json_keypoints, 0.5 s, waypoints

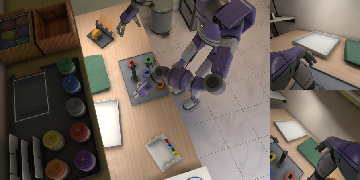R 460 -125 341, 0 0 -100, 100 0 0, 96, tips 15 -12 123, 23 106 124, 6 106 125, -10 40 66. L 566 87 67, 26 -48 -84, -88 -48 0, 69, tips 15 -5 125, 24 -89 126, 6 -89 125, -10 -40 66. Base. Camera 801 662 1265, -17 -43 -89, -87 50 -7
{"right": {"points": [460.0, -125.0, 460.9, 402.1, -125.0, 340.8, 518.1, -125.0, 340.9], "thumb": [15.0, -12.3, 123.0], "index": [23.2, 105.5, 124.3], "middle": [5.9, 106.3, 125.3], "ring": [-10.2, 40.0, 66.4]}, "left": {"points": [534.5, 144.7, 167.7, 527.1, 65.8, 67.2, 605.0, 108.7, 67.2], "thumb": [15.1, -4.9, 124.7], "index": [23.9, -88.7, 125.6], "middle": [6.3, -88.8, 125.3], "ring": [-10.0, -40.1, 66.4]}, "base": [0.0, 0.0, 0.000]}

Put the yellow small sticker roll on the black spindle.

{"right": {"points": [459.8, -124.8, 460.5, 401.9, -124.9, 340.4, 517.9, -125.0, 340.5], "thumb": [14.9, -12.0, 123.1], "index": [23.1, 105.7, 124.2], "ring": [-10.5, 40.1, 66.0]}, "left": {"points": [509.3, 132.3, 177.7, 484.0, 57.3, 77.1, 570.0, 81.2, 77.2], "thumb": [15.2, -4.5, 124.9], "index": [23.8, -88.9, 125.6], "middle": [7.0, -89.2, 125.3], "ring": [-9.9, -40.1, 66.5]}, "base": [0.1, -0.4, 0.000]}
